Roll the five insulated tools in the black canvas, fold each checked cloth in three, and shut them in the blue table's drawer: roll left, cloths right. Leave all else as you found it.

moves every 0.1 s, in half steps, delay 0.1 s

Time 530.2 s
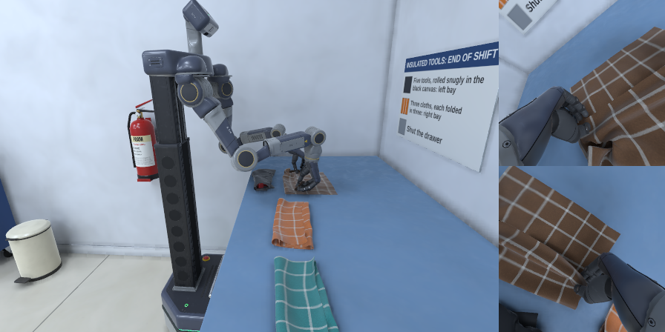C518 R550611518435574517574567492000t517540624i522552626m504548626r487547622l473549609e491569485 L561613576499600496400499503009t515468624i521444626m504443625r487443622l472444610e466582612

Lt500496500i500506500m500505500r500505500l501505500
Lt500496500i500506499m500505500r500505500
Lt500496500i500505499m500505500r500505500
Lt500496500m500504500
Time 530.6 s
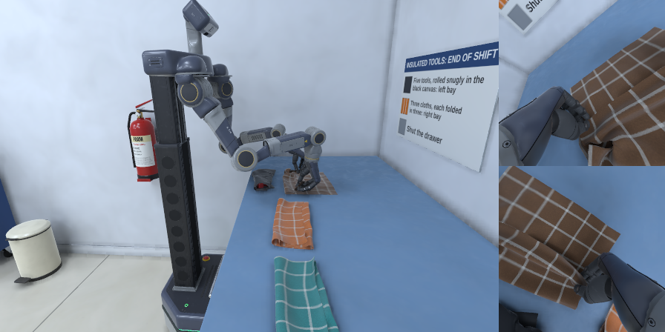C518 R550611518435574517574567492000t517540624i522552626m504548626r487547622l473549609e491569485 L561613576499600496400500503000t515463624i521450625m504450625r487449622l473450610e466582612

Lt500495500
Lt500494500
Lt500493499
Lt500492499
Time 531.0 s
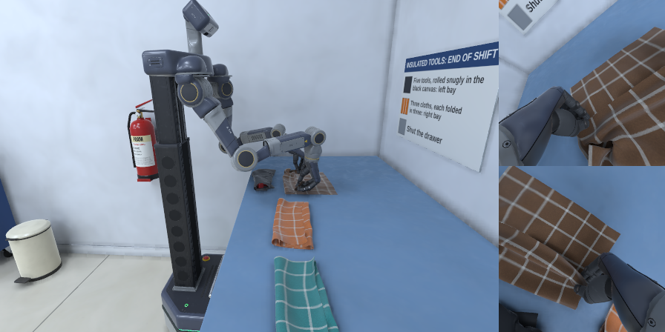C518 R550611518435574517574567492000t517540624i522552626m504548626r487547622l473549609e491569485 L561613576499600496400500503000t515461625i521451625m504453626r487453622l473451610e466582612

Lt501494498m500502499
Lt501490496i499506498m500503498
Lt502485494i499509496m501505497
hold
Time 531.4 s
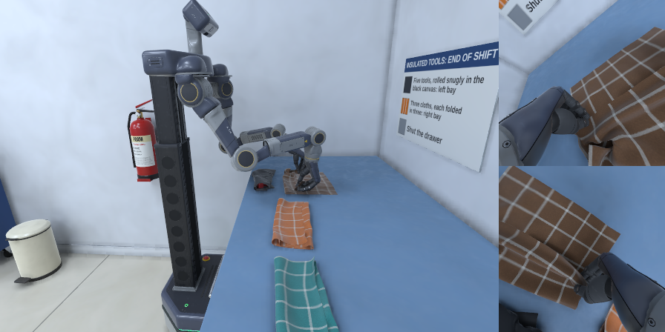C518 R550611518435574517574567492000t517540624i522552626m504548626r487547622l473549609e491569485 L561613576499600496400500503000t515458625i522449626m503453626r487453622l473451610e466582612

hold
Li498509497
hold
hold
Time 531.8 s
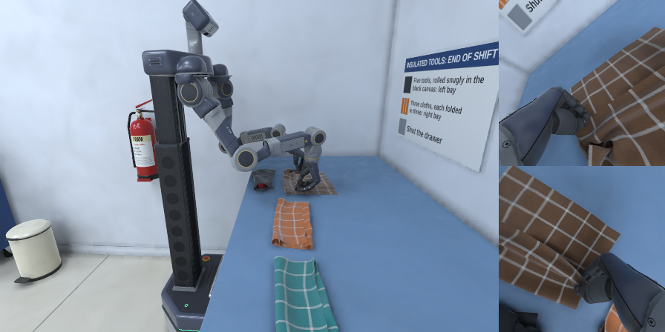C518 R550611518435574517574567492000t517540624i522552626m504548626r487547622l473549609e491569485 L561613576499600497400500503000t515457624i522449626m504453625r487453622l473451610e466582612

L496498500m500504498
L494496501t501490496i499507497m500502498r500498500l499498500
L492494501t501495498i499503498m500499499r500497500l499497500
L492494499t501508500i500492500m500489500r500488500l499489500
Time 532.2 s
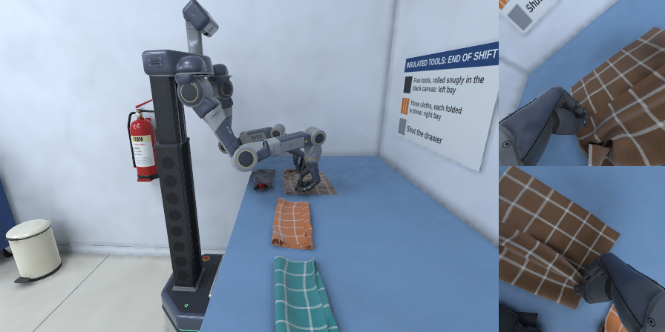C518 R550611518435574517574567492000t517540624i522552626m504548626r487547622l473549609e491569485 L560613576499600497400500503000t515457624i522450626m504453625r487452622l473451610e465582612

L490494499t500504500i500496500m500495500r500496500l500494500
L490494499t500510501i499490501m500490501r500490500l500490500
L492496501t500503500i499498500m500497500r500497500l501497500
L494498501t500510500i499491500m500490500r500490500l500494500
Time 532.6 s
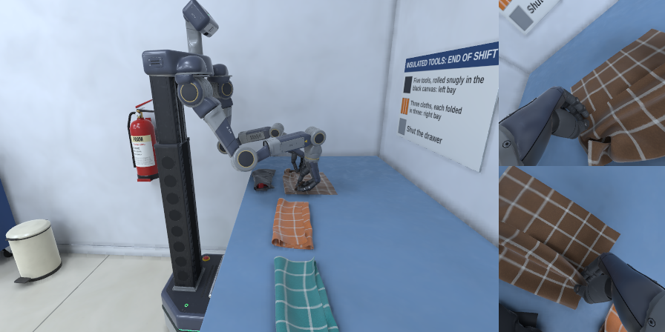C518 R550611518435574517574567492000t517540624i522552626m504548626r487547622l473549609e491569485 L559612576499600496400500503004t515463624i522443626m504444625r487444622l472441610e464582610

L494498501t500501500i500500499m500498500r500499500l500499500
L494498501t500508500i500492500m500492500r500492500l500493500
L494498501t500501500i500498500m500498500r500498500l500497500
L494502501t500507500i500493500m500493500r500493500l500492500
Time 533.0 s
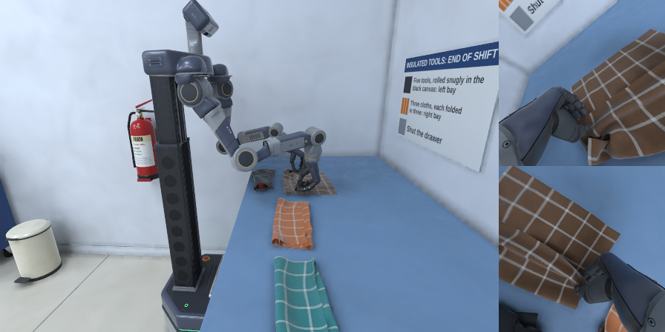C518 R550611518435574517574567492000t517540624i522552626m504548626r487547622l473549609e491569485 L558612576499600496400500503017t515469625i521437625m504437625r487437622l472436610e463582609

L496504500
L496508500
L496510500
L498510500
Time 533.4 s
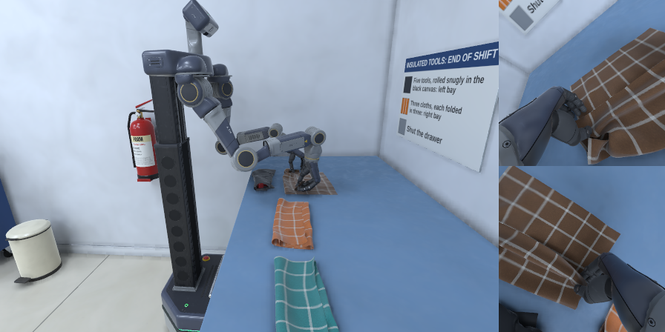C518 R550611518435574517574567492000t517540624i522552626m504548626r487547622l473549609e491569485 L557613576499600497400500503030t515475624i521431625m504431625r487430622l472428610e461582608

L498506500
hold
hold
hold
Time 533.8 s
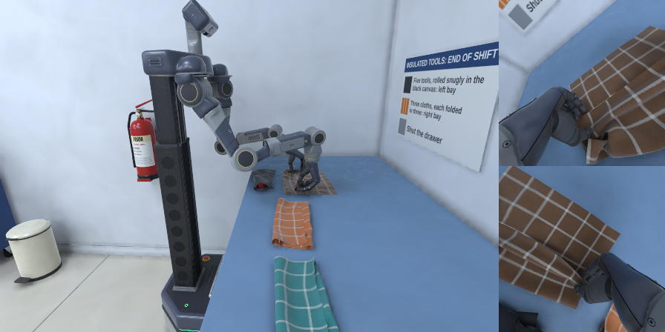C518 R550611518435574517574567492000t517540624i522552626m504548626r487547622l473549609e491569485 L557614576500600497400500503030t515476624i521430625m504430625r487430622l472428610e461582607

L502504500t500494500i500505500m500505500r500506500l500505499
L506504499
L508504499i500505500m500505500r500506500l500505500
L508504499t501495500i500505500m500505500r500506500l500505500
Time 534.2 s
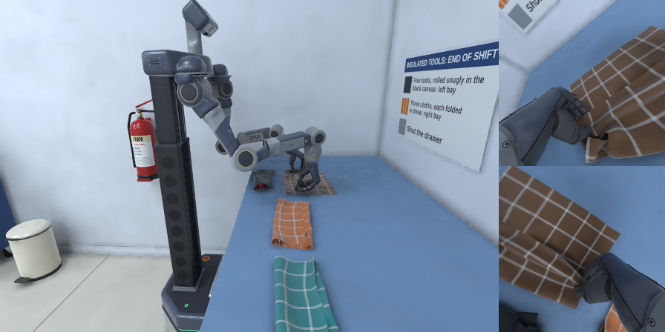C518 R550611518435574517574567492000t517540624i522552626m504548626r487547622l473549609e491569485 L558614576499600497400500503022t514472624i521435625m504435625r487435622l472432609e462582609

L508504501t501495500i500505500m500505500r500506500l500505500
L506504499i500506500m500505500r500506500l500505500
L504504500t500495500i500506500m500505500r500506500l500505500
Lt500494500i500506500m500505500r500506500l500505500
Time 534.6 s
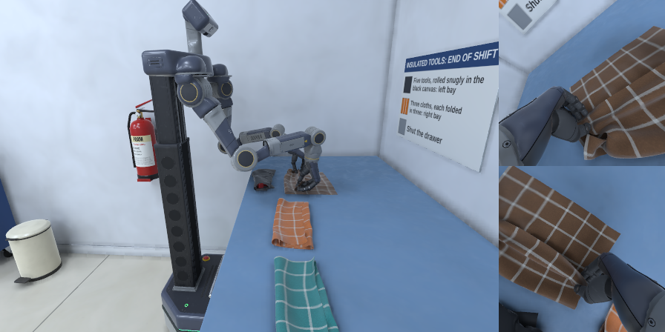C518 R550611518435574517574567492000t517540624i522552626m504548626r487547622l473549609e491569485 L560614576499600497400499503012t515468625i521441626m504441625r487443622l472439609e465582611

Lt500494500i500506500m500505500r500506500l500505500
Lt500493499i500507499m500505500r500506500l500505500
Lt500493500i500507499m500505500r500506499l500505500
Lt501498499i500507498m500506499l500505500
